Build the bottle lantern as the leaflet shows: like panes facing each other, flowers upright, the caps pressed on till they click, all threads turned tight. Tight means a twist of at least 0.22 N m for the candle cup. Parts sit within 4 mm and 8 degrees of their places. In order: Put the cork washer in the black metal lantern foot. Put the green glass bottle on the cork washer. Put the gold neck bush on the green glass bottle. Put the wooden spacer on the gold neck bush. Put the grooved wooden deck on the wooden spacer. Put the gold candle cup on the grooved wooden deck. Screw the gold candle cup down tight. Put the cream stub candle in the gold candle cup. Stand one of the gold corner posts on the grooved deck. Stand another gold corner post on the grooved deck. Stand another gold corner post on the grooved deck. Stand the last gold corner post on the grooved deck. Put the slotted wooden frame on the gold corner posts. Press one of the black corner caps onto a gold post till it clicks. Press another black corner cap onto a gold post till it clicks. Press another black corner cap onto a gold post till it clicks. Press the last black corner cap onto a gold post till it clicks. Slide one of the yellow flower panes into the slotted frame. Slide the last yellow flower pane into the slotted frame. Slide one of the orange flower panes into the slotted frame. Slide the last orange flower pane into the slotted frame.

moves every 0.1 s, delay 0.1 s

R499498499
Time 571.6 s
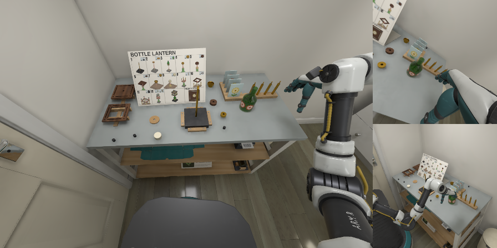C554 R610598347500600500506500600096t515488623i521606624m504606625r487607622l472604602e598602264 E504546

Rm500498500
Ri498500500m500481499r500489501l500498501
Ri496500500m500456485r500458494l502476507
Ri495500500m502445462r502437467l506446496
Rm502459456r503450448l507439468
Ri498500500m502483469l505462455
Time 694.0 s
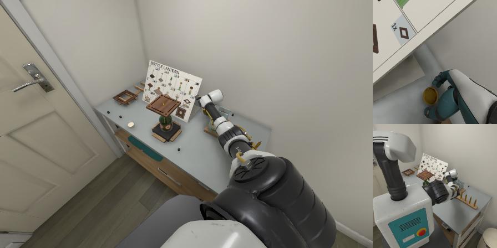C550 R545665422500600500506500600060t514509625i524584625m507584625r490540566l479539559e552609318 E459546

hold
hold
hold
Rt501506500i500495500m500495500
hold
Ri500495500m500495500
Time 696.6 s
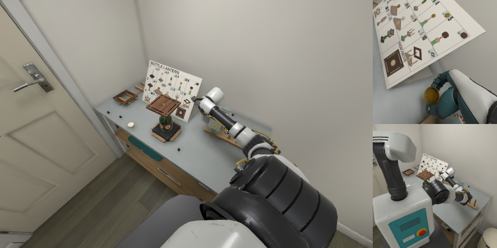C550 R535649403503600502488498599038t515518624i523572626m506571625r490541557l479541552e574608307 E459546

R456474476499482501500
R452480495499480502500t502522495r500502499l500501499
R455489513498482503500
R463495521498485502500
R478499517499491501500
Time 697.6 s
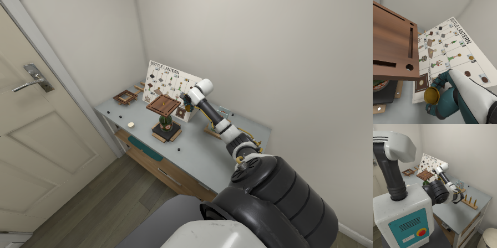C550 R511641401500600500455500589038t515518624i524571625m506570625r490543556l478542551e560612311 E459546

hold
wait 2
R500493498e501495500
R500487499e500489500
R499479499e498482500
R499473499e498477500
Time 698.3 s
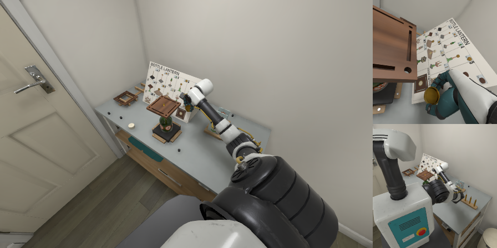C549 R510640401500600500455500590038t515518624i524571625m506570625r490543556l478542551e560613312 E459546

R499468498e498474500
R500469498e499473500
R500473499e498474499
R500476499e498475499
R499476499e498476499
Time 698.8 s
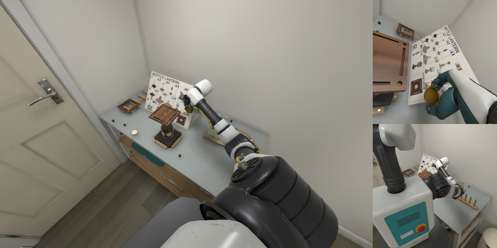C548 R508639404500600500455500589038t515518624i524571625m506570625r490543556l478542551e556614315 E459546

R499475498e499476499
R500476498e499476499
R500476499e500475499
R500476499e499475499
R499475499e499475500
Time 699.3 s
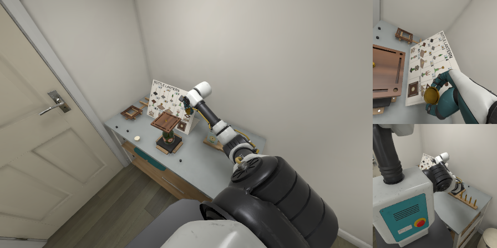C547 R506640406500600500455500589038t515518624i524571625m506570625r490543556l478542551e553615316 E459546

R500475498e500475500
R500476498e500476500
R500479498e500477499
R499484499e499480499
hold
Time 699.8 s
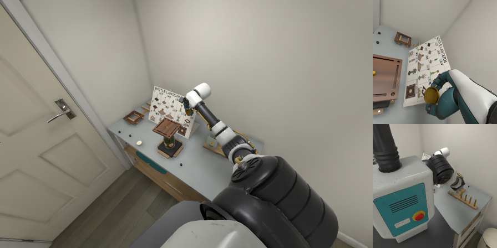C547 R505641407500600500455500589038t515518624i524571625m506570625r490543556l478542551e551615316 E459546

hold
hold
hold
hold
hold
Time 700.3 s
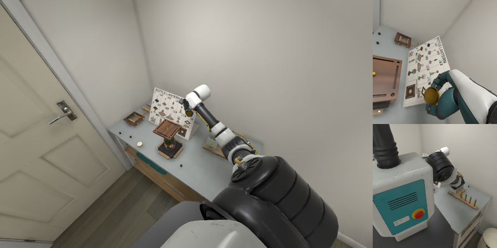C547 R505643407500600500455500589038t515518624i524571625m506570625r490543556l478542551e551615316 E459546

R490492492500496500500
R480489485500491500500
R468488478500486500500
R462490475500483500500
R458493473500482500500
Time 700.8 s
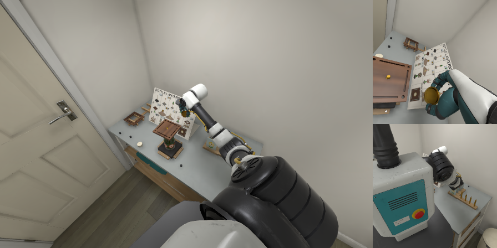C547 R497640401500600500444500583038t515518624i524571625m506570625r490543556l478542551e548616315 E459546

R457498472500481500500
R458504472499482500500
R459509473499482501500
R465512477500484501500
R471511481500487501500
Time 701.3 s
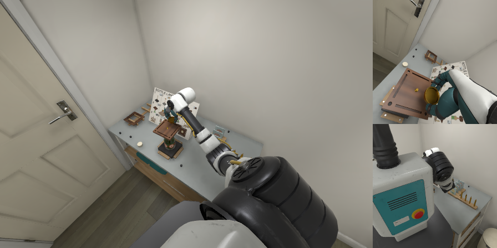C547 R477642389500600500422500563038t515518624i524571625m506570625r490543556l478542551e536621311 E459546

R483506488500492500500
R492502494
hold
hold
R500497498
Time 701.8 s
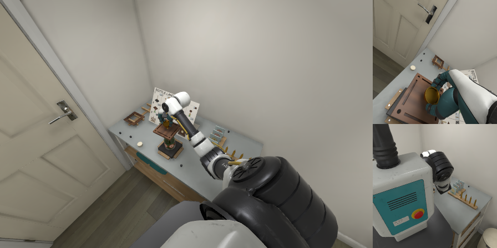C547 R471646385500600500416500555038t515518624i524571625m506570625r490543556l478542551e530623309 E459546

hold
hold
Rt503522495i498488497
hold
hold
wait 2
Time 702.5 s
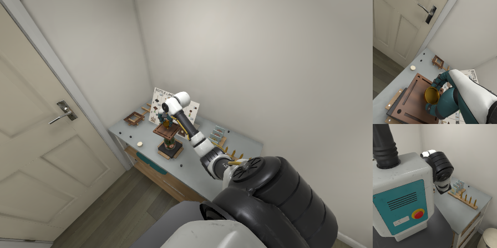C547 R471646385500600499416500555038t516518625i524572625m506570625r490543556l478542551e530623309 E459546

hold
R500501499
R500505500501500500500
R500508499
R500507499
R500505498
R499504499
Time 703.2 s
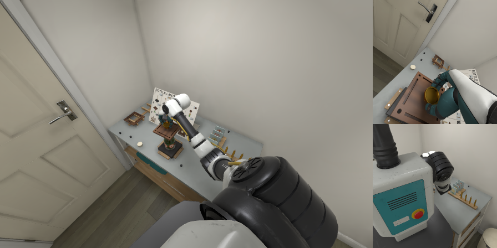C547 R471649385500600500416500555038t516518625i524572625m506570625r490543556l478542551e530624308 E459546

hold
hold
Rt501523495m500492498
hold
R500498498
R500498498500509500500
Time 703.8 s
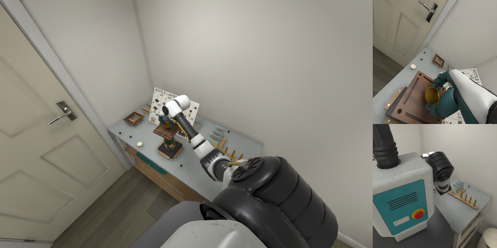C547 R471650386500600500416500555038t516517624i523571625m506570625r490543556l478542551e530624307 E459546

R500499498500525500500
R500499498500539500500
R500498498500545499500
R500499498500546499500
R500499498500547499500
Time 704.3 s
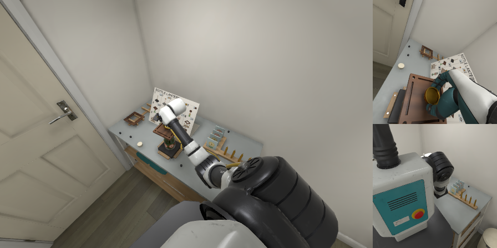C547 R471650386500600500446500584038t514518624i524571625m506571626r490543556l478542551e523628301 E459546

R500499498500547500500
R500499498500547499500
R499499498500547499500
R499499498500547499500
R499499498500547500500t505522495m500490497
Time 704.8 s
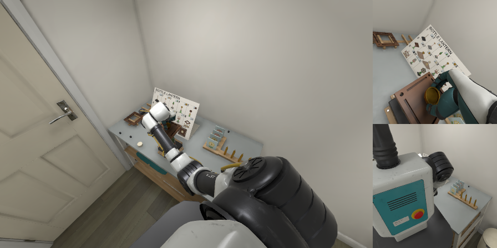C547 R472650386500600500520500598038t513518624i524571625m506571626r490543556l478542551e506627296 E459546

R499499498500546500500
R499499498500547500500
R499499498500547500500
R499499499499547500500
R499499499499546500500
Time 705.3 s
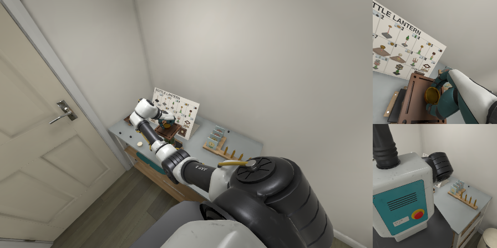C547 R472650385500600500582500557038t514518624i524572625m506571626r490543556l478542551e493615303 E459546

R499498499499537500500
R499498499500521500500
hold
hold
Rt506521496
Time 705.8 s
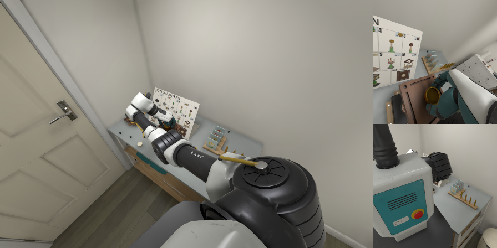C547 R472650385501600500599499512038t514518624i524572625m506571626r490543556l478542551e486601312 E459546

Rt504516497i498490498m500492498
Rt501506499i499497499m500497499
Rt499499500i500501500m500501500
Rt499497500i500503500m500503500
Rt500495500i500504500m500505500
Rt501494500i500507500m500509500r500498504l500498504
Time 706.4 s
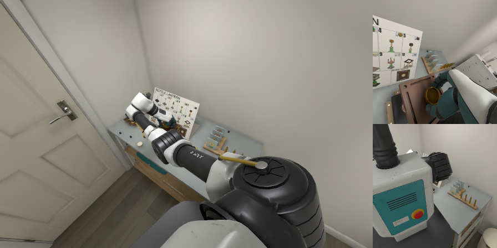C547 R472650385500600500599500512042t514516624i523574625m506574626r490543556l478542551e486601312 E459546

Rt501497500m500508499l500499503
R501498498t501500500i500503500m500503499r500498507l501498506
R501498498500498500500r500500504l500500503
R500498498500484500500r500500504l500500503
R500498499500468500500l500500502
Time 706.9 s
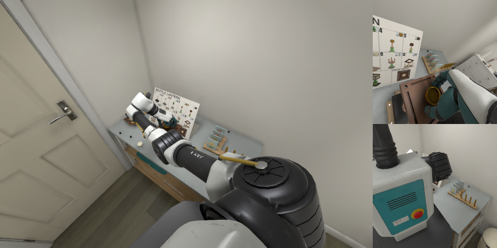C547 R472650385500600500599500513053t515513624i523581625m506581625r490541562l478540556e487601312 E459546

R500499498500455500500r500500502
R500498498500449500500r500500502
R500498498500445500500l501500501
R500498498501443500500r500499501
R500498499501443500500l500499501
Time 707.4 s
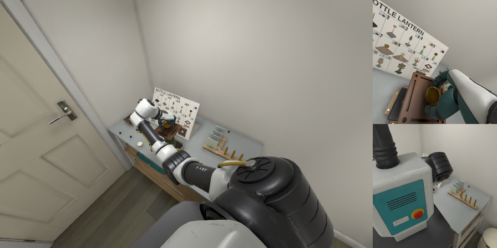C547 R472650385500600499568501574053t515513624i523581625m506581625r490541565l478540558e496619300 E459546

R500498499501443500500l500499501
R500497499500443500500
R500497498500443500500
R500497498500443500500
R500498499500444501500
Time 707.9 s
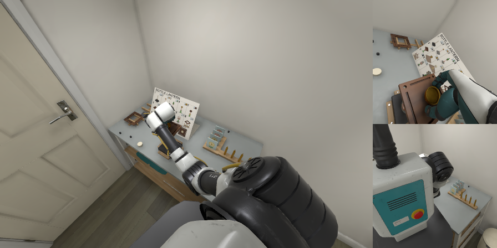C547 R472650385501600500480500598053t515513624i523581625m506581625r490540566l479539560e515629297 E459546

R500498499500443501500
R500498499499443500500
R500497499499443500500
R500497499499444500500
R500497499499443501500
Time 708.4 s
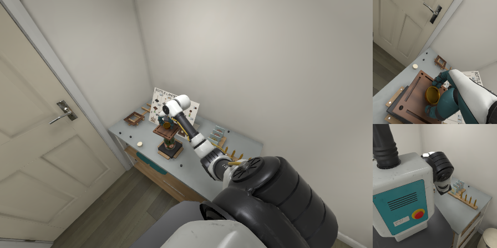C547 R471650385501600501414501550053t515513624i523581625m506581625r490540566l479539560e530623310 E459546

R500497499499444501500
R500497499499447501500
R499497498500456500500
R499497498500462500500
R500497498500469500500
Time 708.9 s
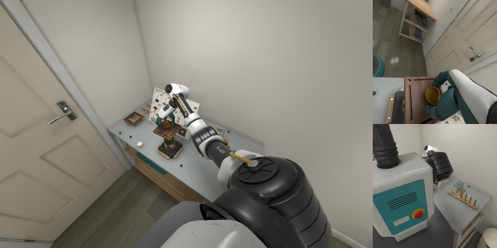C547 R471650385500600500409500458053t515513624i523581625m506581625r490540566l479539560e519606324 E459546

R500497497500481500500
hold
hold
R501498498500500500500
hold
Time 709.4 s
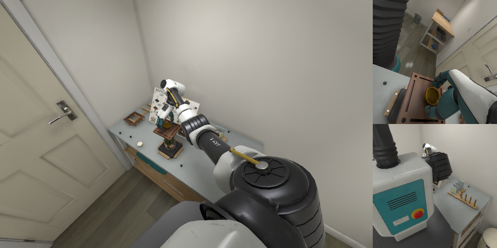C547 R471650385500600500425500434053t515513624i523581625m506581625r490540566l479539560e511597328 E459546

hold
hold
hold
Rt500505500i500495500m500496500
hold
Rt500505500i500495500m500496500
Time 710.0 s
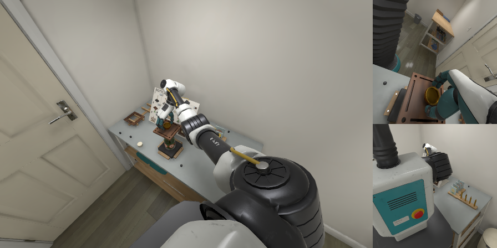C547 R471650385500600500425500434051t515514624i523580625m506580625r490540566l479539560e511596329 E459546

Rt500504500i500495500m500496500
Rt500499500i500495500m500496500
Ri501500500m500496500
Rt500501500i500499500m500501500
Rt501512498i500494499m500496499r500500499l500500499
Rt501522496i499489498m500492498r500500497l501500497
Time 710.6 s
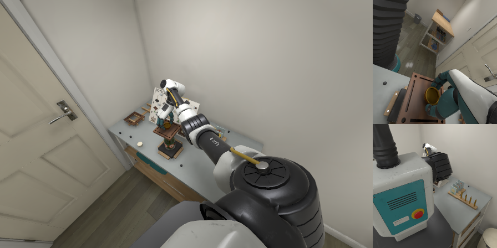C547 R471650385500600500425500434043t515516624i524574626m506574625r490540566l479539560e511596329 E459546

Rt502526494i499486497m500488497
R500498498501503500500r500500497l501501497
R500498498501515500500t503526493i498485496m499487496r500500497l501501497
R501498498500526500500
R501498498500534500500r500500497l500500498
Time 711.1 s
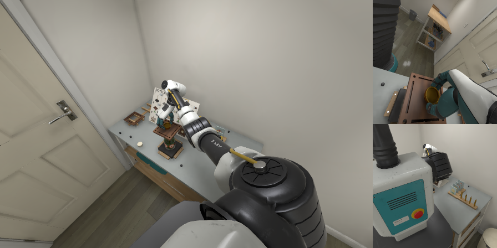C547 R472650385500600500418500443038t515519624i524573625m506573625r490540561l479540555e513600327 E459546

R501498498500539500500
R500498498500542500500i498485497r500501497l500500498
R500498498500544500500
R500498498500544500500
R500498498501544500500r499501498l500501499
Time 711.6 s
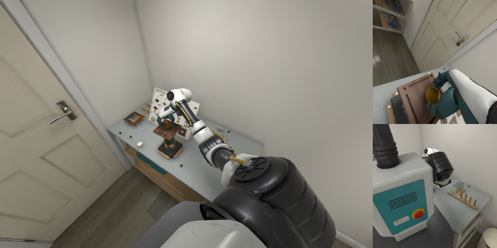C547 R471650385500600500400500505038t515520624i524573626m506573625r490541558l479540552e528615317 E459546

R500498498501544500500
R500498498500544500500
R500498498500545500500r500502499l500501499
R500498498500544499500
R500498498500544499500
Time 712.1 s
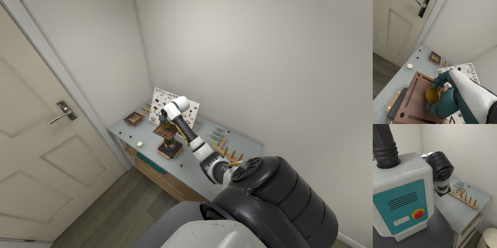C547 R471650385499600500429500570038t515520624i524573626m505573625r490542556l478541551e529626305 E459546

R500498498500543499500
R500498498500544499500
R500498498500544499500
R500498498500544498500
R500498498500544498500
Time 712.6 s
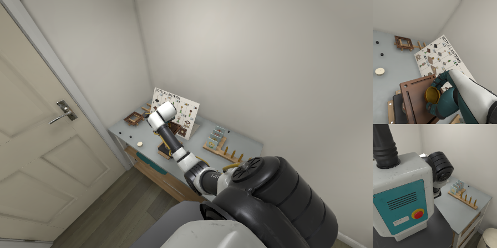C547 R472650385499600500492500600038t515520624i524573626m506573625r490543556l478542551e515629296 E459546

R500498498500545498500
R500498498500544499500
R500498498500544499500
R500498498500544500500
R500498498500544500500
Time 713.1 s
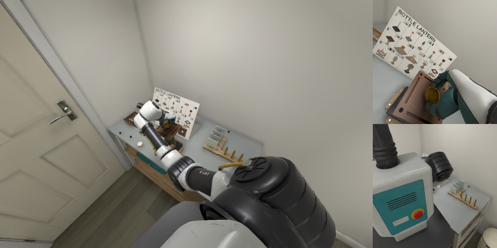C547 R472650385500600500554500584038t516520624i524573626m506573625r490543556l478542551e500622297 E459546

R500498498500543500500
R500498498499543500500
R501498498499544500500
R501498498500533500500t501525493i498484496
R501498498500518499500
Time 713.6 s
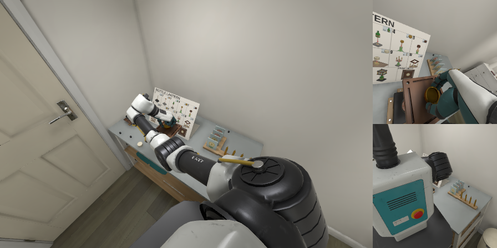C547 R472650385500600499598500521038t516519624i524573626m506572625r490543556l478542551e489607309 E459546

hold
R501498497500501500500
Rm501489497
hold
R500498498t501519496i499490498m500493498
Rt500506499i499497499m499498499
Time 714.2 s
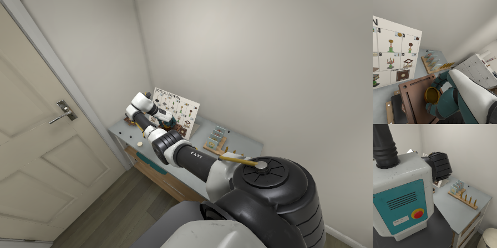C547 R472650384500600500599500511038t515519624i524572625m507572625r490543556l478542551e487601312 E459546

Rt500499500i500501500m499501500
Rt500497500i500503500m499503500
Rt500495500i500505500m500505500
R500498498t499495500i500507500m500507500r500499502l500499501
Rt500497500i500505500m500505500r500498506l501498505
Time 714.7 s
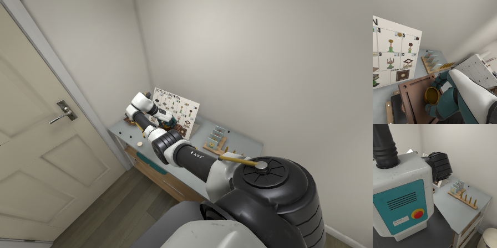C547 R472650385500600499599500511045t515515624i524576625m506576625r490543556l478542551e487601312 E459546

Rm500502500r500498504l500498504
R500498499500496500500t500501500r500497504l501498504
R500498499500481501500r500499505l501499505
R500499499500465501500l501500504
R500499498500452500500r500501503
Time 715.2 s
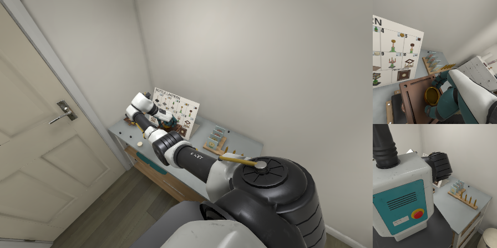C547 R472650385500600499598500520052t515513624i524581625m506580625r490539562l479539557e488604310 E459546

R500498498501447500500
R500498498501444500500r500500501
R500498499501444500500
R499498499500443500500
R499498499500443500500
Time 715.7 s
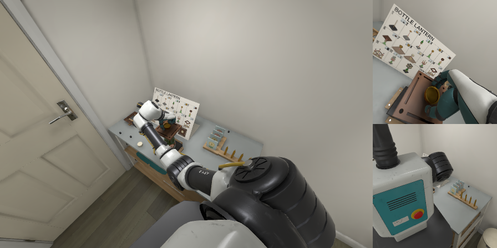C547 R472650385500600500550500587052t515513624i524581625m506580625r490540566l479539559e500623297 E459546

R500498499500443500500
R500498499501444500500
R500498499500443500500
R499498498500443500500
R499497499500443501500
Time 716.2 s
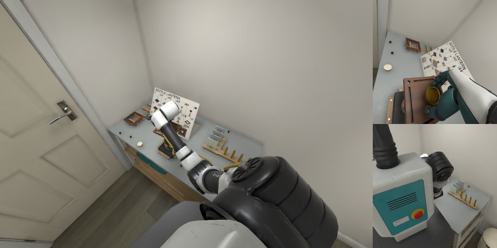C547 R471650385501600500459500591052t515513624i524581625m506580625r490540566l479539559e520629299 E459546

R499498499499443501500
R500498499499444501500
R500498499499443500500
R500498499499443500500
R500497500499443500500
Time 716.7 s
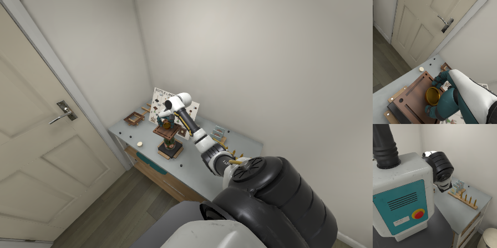C547 R471650385501600501402501521052t515513624i524581625m506580625r490540566l479539559e530620313 E459546

R499497499499450501500
R499497499500458501500
R500498498500465500500
R501497498500471500500
R500497497500482500500
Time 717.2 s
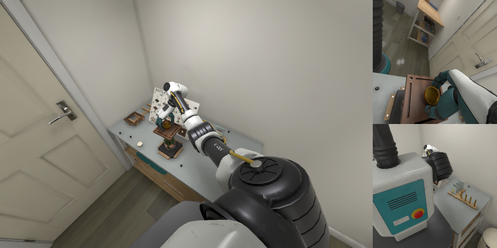C547 R471650385500600500416500446052t515513624i524581625m506580625r490540566l479539559e515602326 E459546

hold
hold
hold
Rt500505500i500495500m500495500
hold
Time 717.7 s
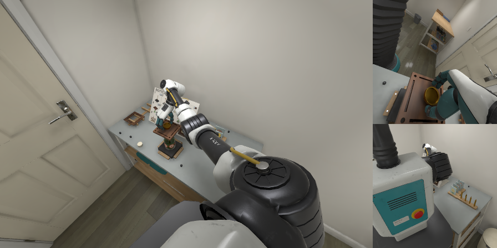C547 R471650385499600500425500434052t515513624i524581625m506580625r490540566l479539559e510596329 E459546

Rt500505500i500495500m500495500
Rt500499500i500495500m500496500
Ri500495500m500496500
Ri500495500m500496500
Ri499500500m500495500
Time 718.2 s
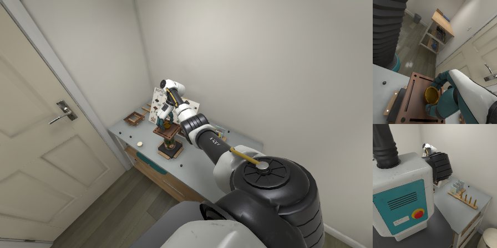C547 R471650385500600500425500434043t515516624i524574626m506573625r490540566l479539559e510596328 E459546

Rt500503500i499498500m500499500
Rt501514498i499493498m500496498r500500498l500500499
Rt501523496i499488498m500491497r500500497l500500497
R501498499500503500500t501522495i499488497m500490496
R501498499500514500500t501523495i498487497m500489496r500500497l501501497
R501498498500525500500i498486497m500488496r500500497
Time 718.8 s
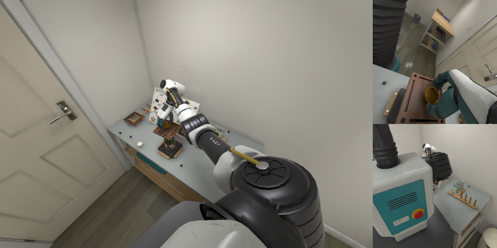C547 R471650385500600500424500434038t515518624i524572626m506571625r490540563l479539557e510596328 E459546

R501498498501533500500t502525494i498485496m500487496l501501498
R501498498500539500500r500500497l500500498
R500498498500542500500l500500498
R500498498500544500500r500501497l500500498
R500498497500544500500
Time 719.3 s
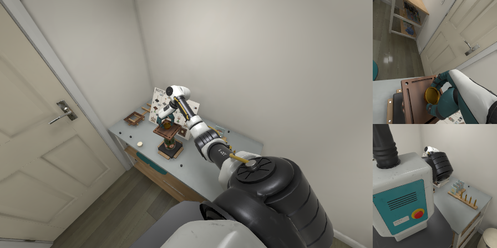C547 R471650385500600500402500482038t514518624i524571625m506571625r490540559l479540553e525612320 E459546

R500498497500545500500
R500498497500544500500t505526494r499501499l500501499
R500498497500543500500
R500498497501544500500
R500498497501544500500t506525494r500501499l500501499
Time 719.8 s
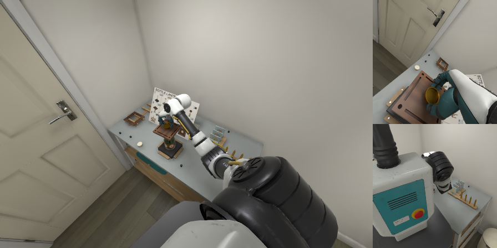C547 R471650385500600500414500551038t513518624i524571625m506571625r490541557l478541552e531624308 E459546

R500498497500545500500
R500498497500544500500
R499498497500544499500
R499498497500544499500
R499498497500544500500
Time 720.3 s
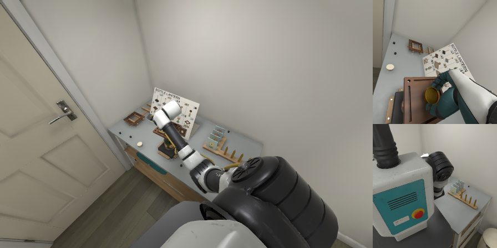C547 R472650385500600500462500593038t515519624i525572625m506571625r490542556l478542551e518629297 E459546

R499498497500545500500
R499498497500544500500
R498498497500544499500
R498498497500544499500
R498498498500544500500
